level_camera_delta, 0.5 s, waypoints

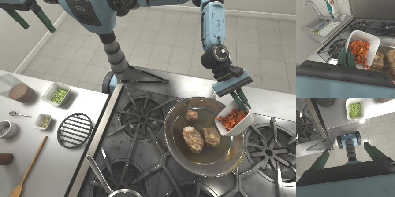R -430 297 451, 0 100 0, -96 0 27, 110. L 307 473 181, 49 39 -78, -83 48 -28, 4. Camera 666, -7 90 43, 100 8 0

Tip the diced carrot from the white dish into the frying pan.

R500500500 L470491518482500471496
